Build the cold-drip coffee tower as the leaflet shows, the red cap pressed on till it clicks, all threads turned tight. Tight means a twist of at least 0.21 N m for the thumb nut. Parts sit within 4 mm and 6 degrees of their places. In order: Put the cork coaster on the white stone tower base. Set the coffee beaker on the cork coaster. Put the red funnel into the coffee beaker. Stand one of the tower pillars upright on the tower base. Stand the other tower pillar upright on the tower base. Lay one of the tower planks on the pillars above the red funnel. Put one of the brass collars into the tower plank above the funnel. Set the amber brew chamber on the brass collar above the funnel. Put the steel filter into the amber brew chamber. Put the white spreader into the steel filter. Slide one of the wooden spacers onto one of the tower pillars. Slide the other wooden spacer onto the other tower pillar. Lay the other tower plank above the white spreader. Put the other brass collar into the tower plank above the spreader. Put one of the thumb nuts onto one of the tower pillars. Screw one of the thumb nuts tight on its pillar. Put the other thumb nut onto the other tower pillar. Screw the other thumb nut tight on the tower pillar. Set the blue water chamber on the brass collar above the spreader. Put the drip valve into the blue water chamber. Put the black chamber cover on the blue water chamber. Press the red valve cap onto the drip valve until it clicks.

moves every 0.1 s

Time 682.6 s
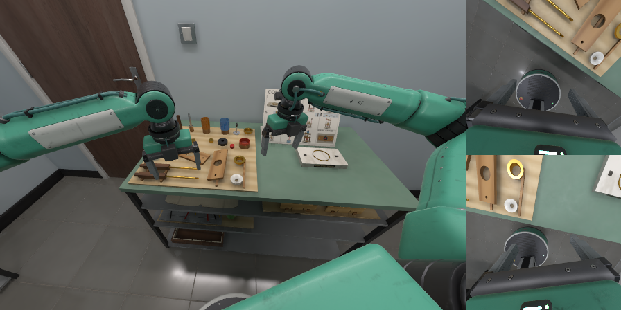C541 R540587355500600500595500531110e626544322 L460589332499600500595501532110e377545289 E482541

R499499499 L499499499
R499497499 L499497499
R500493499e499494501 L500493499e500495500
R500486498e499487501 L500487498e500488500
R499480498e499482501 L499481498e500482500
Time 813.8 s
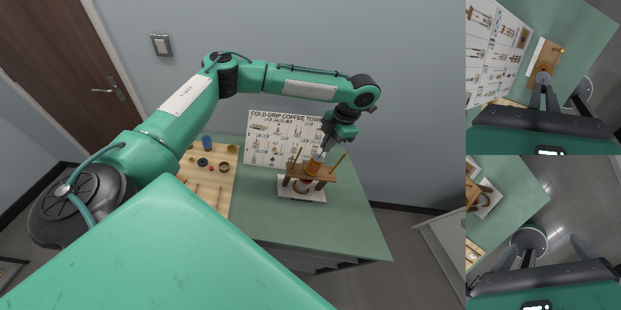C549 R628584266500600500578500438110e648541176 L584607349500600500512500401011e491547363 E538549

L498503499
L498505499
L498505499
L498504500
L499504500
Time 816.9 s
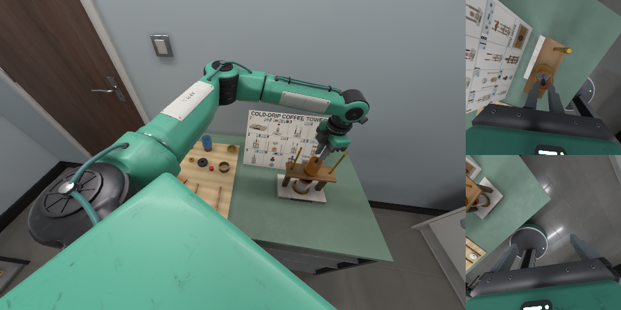C549 R628584266500600500578500438110e648541176 L584616349500600500512500401021e491553364 E538549

L483466495500501500500e486480504
L473467493500502500520
L464472491500502500500
L458480488499503500514
L455489487499503500500
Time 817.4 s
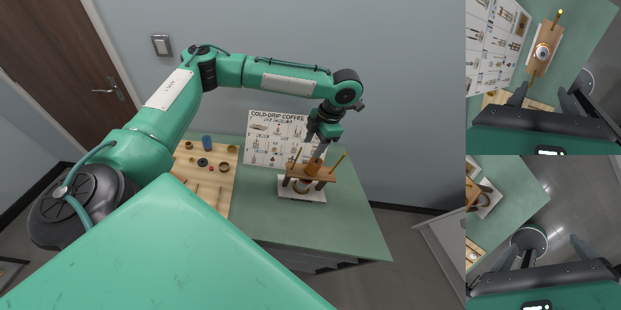C549 R628584266499600500578500438110e648541176 L567602344500600500508500400063e477544367 E538549

L456500488500503500514
L460512489500503501500
L462522489e471509505
L460527489499502500500e468512504
L458530488499503500500e467514503
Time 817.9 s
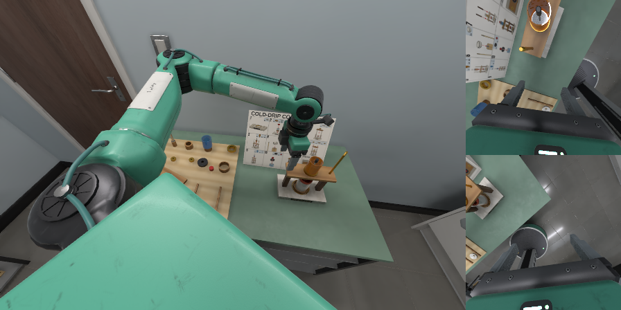C549 R628584266499600500578500438110e648541176 L546611339500600500503500400077e459548371 E538549

L457531488500503500500
L458532488500503500500
L459530488500503500500
L458531487
L458531487499502501500
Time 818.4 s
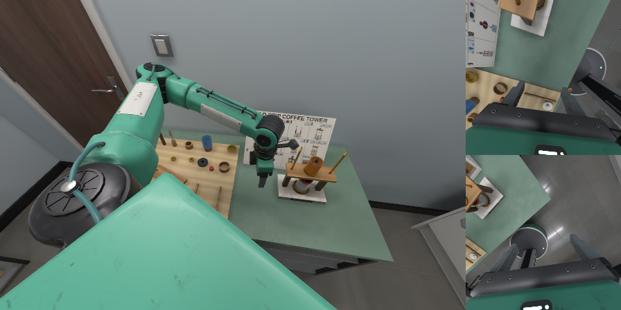C549 R628584266500600500578500438110e648541176 L524629332500600500498500400077e441556370 E538549

L459530488499503500500
L459530489500503500500e466512493
L458531488500503500500e467511491
L459531488500503500500
L459530488500502500500
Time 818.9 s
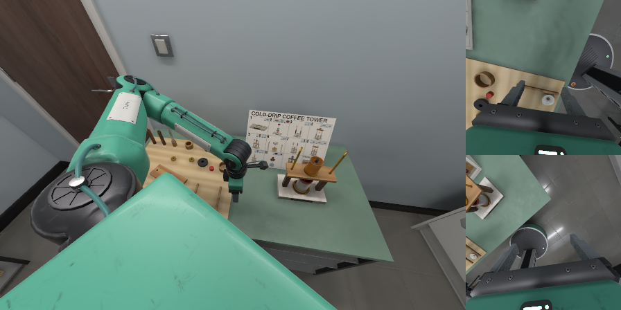C549 R628584266500600500578500438110e649541176 L502646327500600500493500400077e422564366 E538549

L459530488500502500500
L460530488500503500500
L460530488500503500500
L460530488500502500500
L461530488500502500500
